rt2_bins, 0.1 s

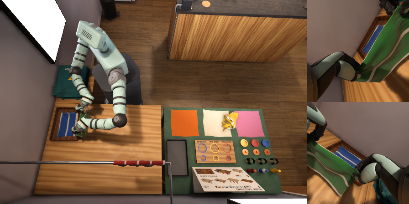R 403 194 173, 13 20 -97, 83 -56 -1, 1, tips 13 36 102, 17 49 105, 3 49 104. L 493 330 171, 13 20 -97, -83 56 1, 1, tips 14 -36 102, 17 -50 105, 3 -49 104. Base. Camera 199 838 1495, -24 -28 -93, -83 56 4

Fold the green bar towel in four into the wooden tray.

0 127 129 123 128 127 129 255 128 128 128 128 128 128 128 128 128 127 129 123 128 128 129 255 128 128 128 128 128 128 128 128 128 128 128 128
